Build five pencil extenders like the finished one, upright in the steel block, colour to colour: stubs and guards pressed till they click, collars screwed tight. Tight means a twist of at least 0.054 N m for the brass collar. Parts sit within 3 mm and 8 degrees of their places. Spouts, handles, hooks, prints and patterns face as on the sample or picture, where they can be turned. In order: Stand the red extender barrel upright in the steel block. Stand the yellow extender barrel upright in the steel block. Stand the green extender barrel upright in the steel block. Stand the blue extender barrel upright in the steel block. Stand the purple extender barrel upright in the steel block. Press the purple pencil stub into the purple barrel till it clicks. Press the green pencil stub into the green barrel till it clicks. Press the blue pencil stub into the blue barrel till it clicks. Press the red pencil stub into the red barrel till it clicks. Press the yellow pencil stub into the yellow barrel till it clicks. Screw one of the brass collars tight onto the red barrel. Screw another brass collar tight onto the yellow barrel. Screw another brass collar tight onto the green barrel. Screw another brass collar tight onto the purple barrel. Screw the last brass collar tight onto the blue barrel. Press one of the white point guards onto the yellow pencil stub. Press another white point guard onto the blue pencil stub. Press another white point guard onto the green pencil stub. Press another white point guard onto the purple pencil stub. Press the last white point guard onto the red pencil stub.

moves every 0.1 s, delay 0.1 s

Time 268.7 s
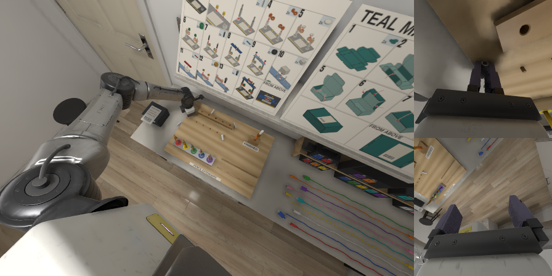C570 R589558213500600500550500413094e619550147 L473699367499600500543500410011e421601331 E537569

L500487500501501499500e494489503
L500481501506508497500
L501476500510518496500
L500469496516527495500
L499464492520532495500
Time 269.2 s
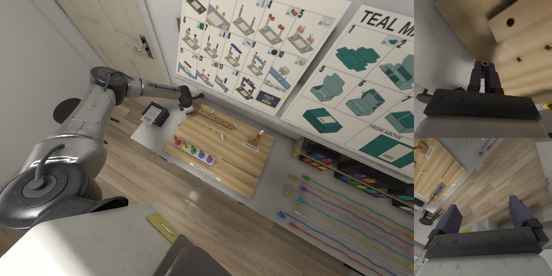C570 R589558213500600500550500413094e619550147 L473691367503600508530506405011e415595332 E537569

L497462486523535497500
L497464481525535500500
L496467475527533502500
L495470472529532504500
L495473469530531507500
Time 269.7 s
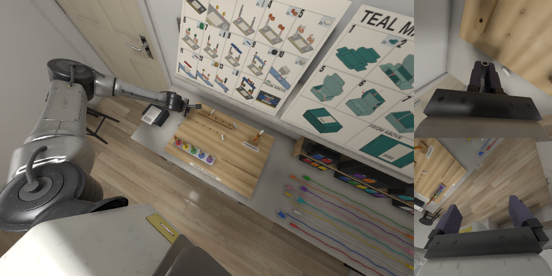C570 R589558213500600500550500413094e619550147 L472672358522588542471547417011e395585327 E537569

L495475467532529510500
L495478466533526512500e488502492
L495480464534524513500e494505495
L496481463535521515500
L497483462536518517500
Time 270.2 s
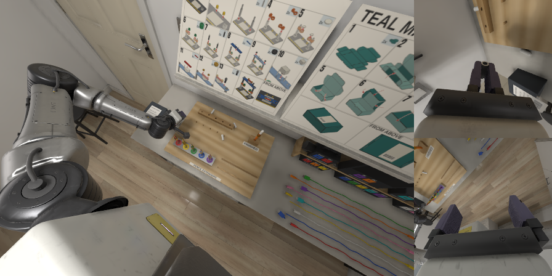C570 R589558213500600500550500413094e619550147 L469658340539559571430569482011e385585321 E537569

L499486461537515519500
L501488460537513519500e516531500
L504492460537510520500e518541495
L507497462536506520500e516548488
L508504471530503516500e511545484
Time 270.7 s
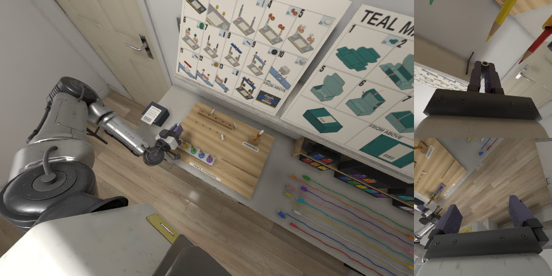C570 R589558213500600500550500413094e619550147 L469649318548519586414531541011e391599321 E537569

L506510481521501511500e507535484
L503513491512500506500e503523488
L501513498e500512492
L500510500500500501500e500505496
L500506500e500503498
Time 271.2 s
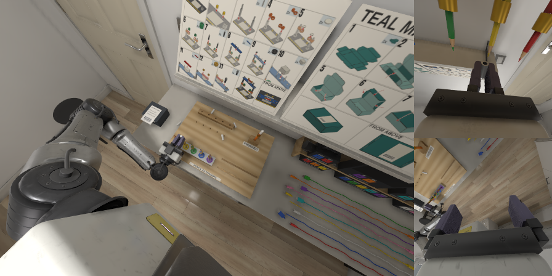C570 R589558213500600500550500413094e619550147 L472654309548498588412500548011e394615314 E537569

hold
L500501500500500500500
L500500500
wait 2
L500501501
L499502502
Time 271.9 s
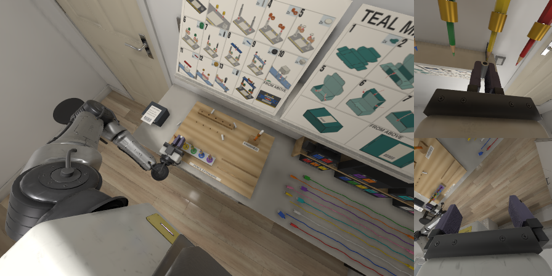C570 R589558213500600500550500413094e619550147 L472655309548499588412500548011e394616313 E537569

L499503501
L500505500
L501506500
L500506500
L499505500
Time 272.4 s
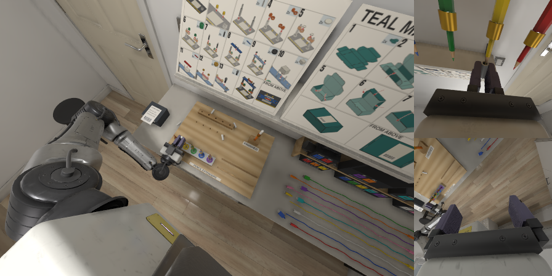C570 R589558213500600500550500413094e619550147 L472658310548499588412500548011e394616313 E537569

hold
hold
hold
L500505500
L500510500
L500511500
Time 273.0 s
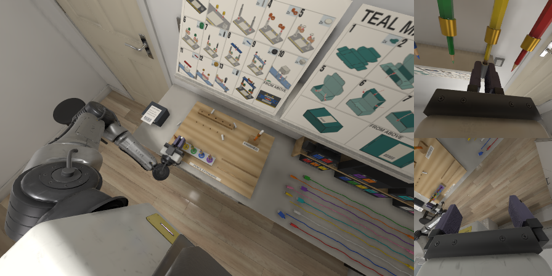C570 R589558213500600500550500413094e619550147 L472659310548499588412500548011e395617312 E537569

L501511500
L500510500
L500508500
L499510499
L499511498
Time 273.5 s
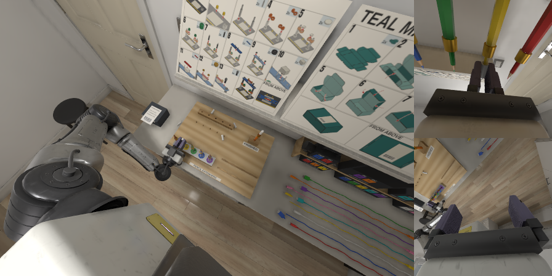C569 R589558213500600500550500413094e619550147 L472664310548497588412500548011e396620311 E537569

L499510498
hold
L499506497
L499502497
L499500498
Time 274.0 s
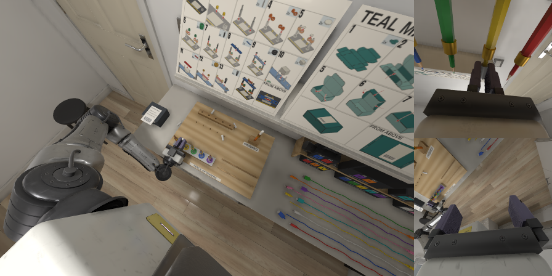C569 R589558213500600500550500413094e619550147 L472664310548496588412500548011e397620311 E537569

L499499499
hold
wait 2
L500500499500500500510
hold
hold
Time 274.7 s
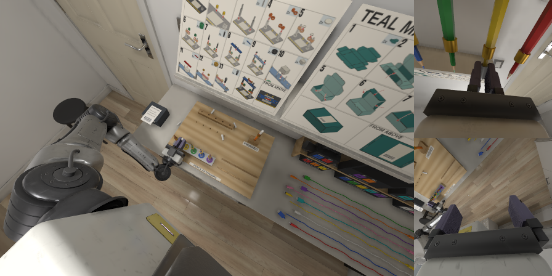C570 R589558213500600500550500413094e619550147 L472664310548498588412500548011e396620311 E537569

hold
hold
hold
L500496501e501496503
L500489501e499493505
